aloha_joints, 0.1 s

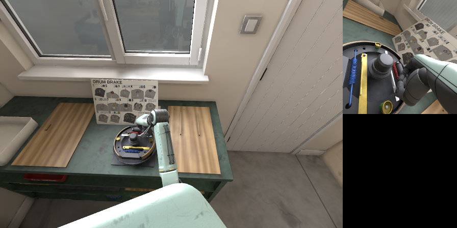R joints -81 22 95 20 -86 -30, 84 605 70, 0 0 -100, -44 90 0, 0, tips 22 47 129, 25 62 130, 8 52 82, -14 49 73. Torso joints 625. Base. Head 70 48. Camera 57 75 804, 23 63 -74, 94 -34 0
[-1.420, 0.385, 1.662, 0.352, -1.495, -0.530, 0.00, 0.022, 0.047, 0.129, 0.025, 0.062, 0.130, 0.008, 0.052, 0.082, -0.014, 0.049, 0.073, 0.625, 0.000, 0.000, 0.000, 1.222, 0.837]

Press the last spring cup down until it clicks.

[-1.419, 0.387, 1.666, 0.352, -1.502, -0.529, 0.00, 0.022, 0.048, 0.128, 0.025, 0.062, 0.130, 0.008, 0.052, 0.082, -0.014, 0.049, 0.073, 0.625, 0.000, 0.000, 0.000, 1.222, 0.837]
